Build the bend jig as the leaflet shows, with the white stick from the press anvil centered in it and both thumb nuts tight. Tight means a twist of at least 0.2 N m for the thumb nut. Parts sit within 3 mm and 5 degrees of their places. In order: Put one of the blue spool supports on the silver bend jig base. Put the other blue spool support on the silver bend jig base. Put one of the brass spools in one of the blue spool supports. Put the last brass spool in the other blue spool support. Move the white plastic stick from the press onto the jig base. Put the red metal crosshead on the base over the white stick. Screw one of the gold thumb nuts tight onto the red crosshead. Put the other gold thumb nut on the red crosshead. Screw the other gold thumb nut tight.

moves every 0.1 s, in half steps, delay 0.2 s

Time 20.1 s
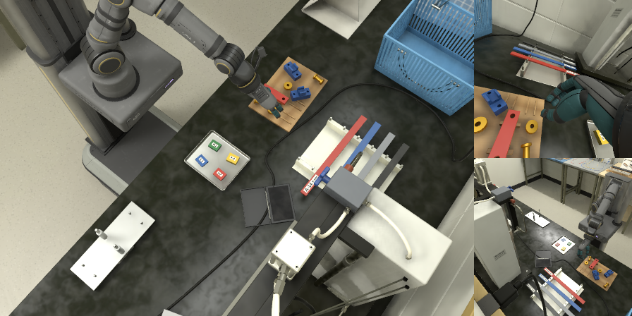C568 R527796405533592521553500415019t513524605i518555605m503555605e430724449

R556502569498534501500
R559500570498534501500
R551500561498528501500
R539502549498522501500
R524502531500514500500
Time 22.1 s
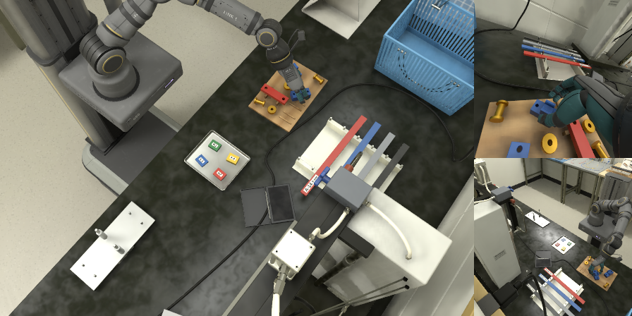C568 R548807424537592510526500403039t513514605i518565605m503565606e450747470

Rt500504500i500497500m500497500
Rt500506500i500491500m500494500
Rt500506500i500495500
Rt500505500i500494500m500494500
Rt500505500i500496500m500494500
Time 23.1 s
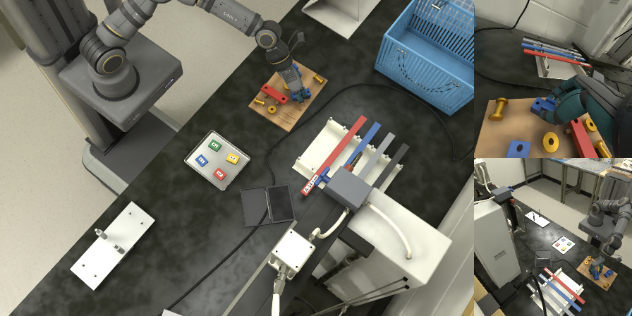C568 R548808424537592510526500404022t513522605i518556605m503557605e450747470

Rt501514496i499490497m500494498
hold
hold
R496478495500502500500
R492458492502506499500
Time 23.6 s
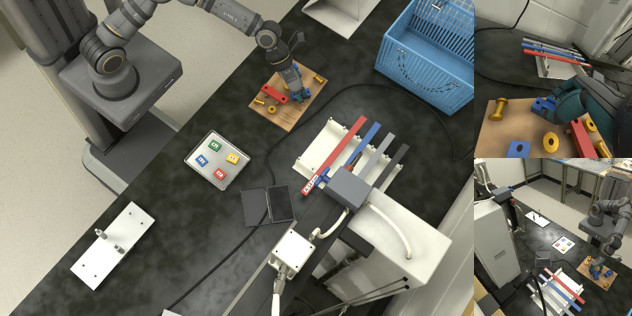C568 R548808424537592510526500404020t513524604i517555605m503556605e450747470

R485440487502510499500
R476436480502512499500
R460446468501514497500
R442462453501516497500
R422478436501518497500
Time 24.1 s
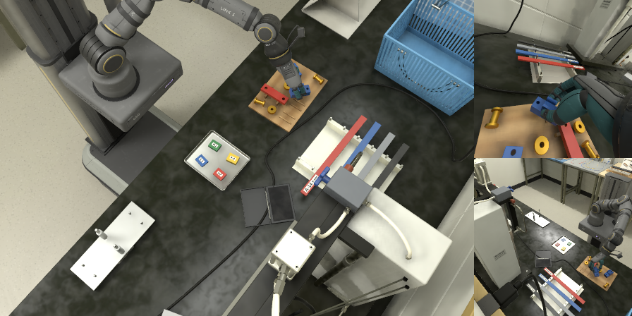C568 R546800422538592508521500402020t513524604i517555605m503556604e448744469

R406490421502522499500
R395496411502524499500
R389498407502524499500
R387500406502524499500
R385500406502524499500
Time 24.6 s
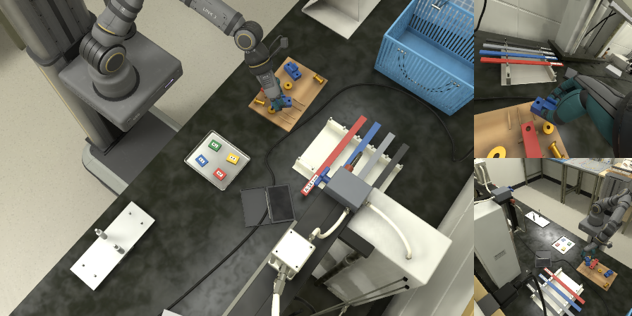C568 R529796408540591504508501400020t513524604i517555605m503556604e440737469

R385502406502524499500
R385502406500524500500
R387502406500524500500
R387500406501524497500
R387500407501524497500
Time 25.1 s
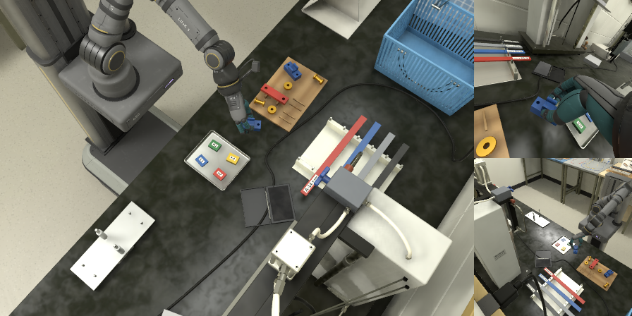C568 R507796390542591498492502400020t513524604i517555605m503556604e431730467

R387500406501526497500
R387500407502524499500
R387500406502524499500
R387500407502524499500
R387500406501526497500
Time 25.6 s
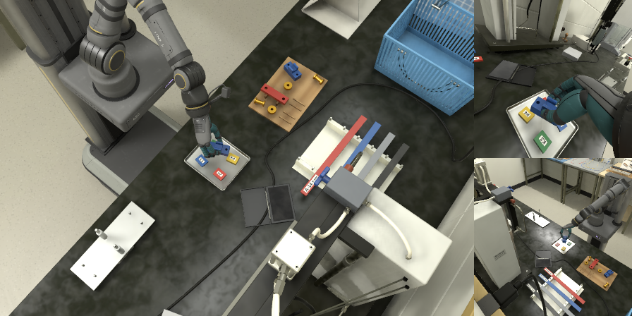C568 R484796372543590492476503403020t513524604i517555605m503556604e427726462

R387500407501524497500
R387500407501524497500
R387500407499524498500
R387500406500524500500
R387500406500524500500t500514496i500490497m501496499
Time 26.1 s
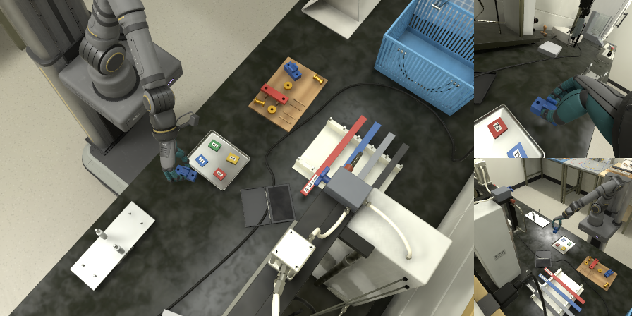C568 R462796354542589486460504408020t513524604i517555605m503556604e424723453

R387500407501524497500
R390502408501526497500
R397506414501524497500
R418520431499522498500
R442532453499516498500
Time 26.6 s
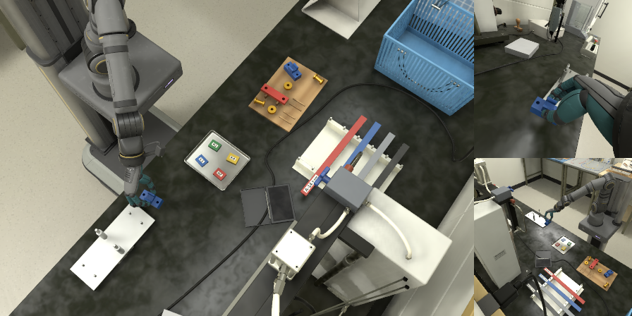C568 R439797336541589480446506416020t512524604i517555605m504556605e421721439

R466530473
R484520488500506500500
hold
hold
hold
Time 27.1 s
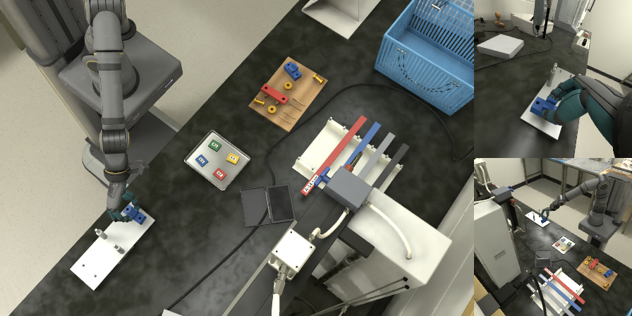C568 R430801328540589476439506421020t512524604i517555605m504556605e422722430

hold
Rt502513496
hold
R500500500
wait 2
R502504499499502503500
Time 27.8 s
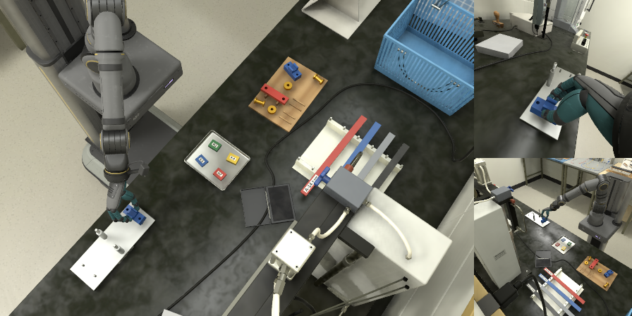C568 R430802328539589476439506421020t512524604i517555605m504556605e423722430

R502508499499504507500
R502512499497506512500t503514496m499495499
R502512499497506512500
R502514499497506512500
R501514497498504510500
R501514497
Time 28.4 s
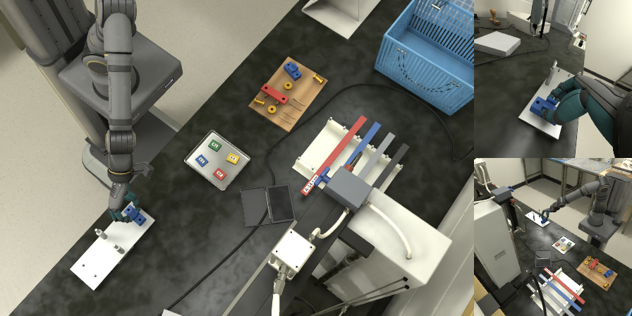C568 R430804328533591474436502423019t513523604i517555605m503555605e428724431

R500518500499502503500
R498518501
R498520501t498514496m501497499
R498496501
hold
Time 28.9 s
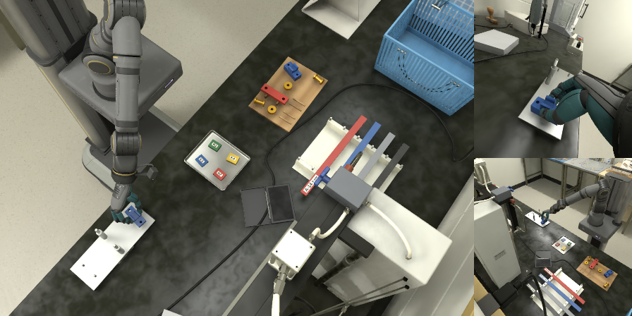C568 R430806328530591472435498424020t516523604i518555605m503555605e433726431

hold
hold
Rt499514496m500494498
hold
R499494498
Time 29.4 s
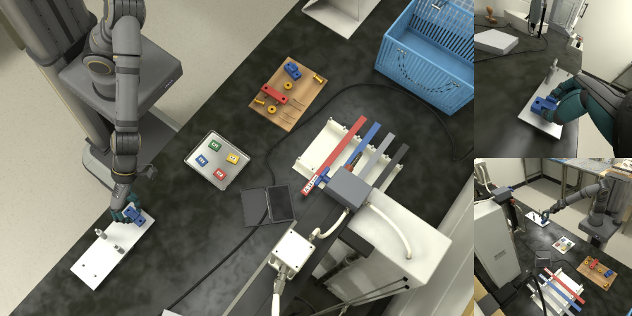C568 R430805328530591472435498424020t513523604i517555605m504557606e433726431

R497482499
R497476499
R498480501
hold
hold
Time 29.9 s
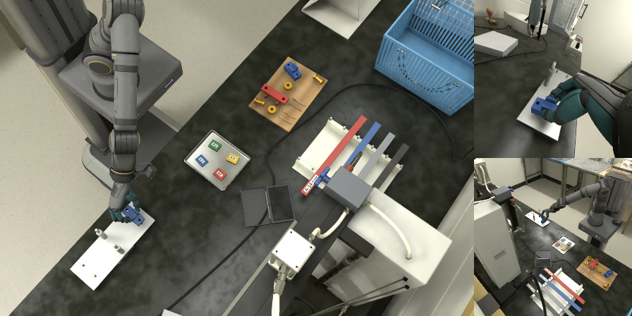C568 R429803328530591472435498424020t512523604i517554605m503557606e432726432

R499498498498498501500
hold
hold
hold
hold
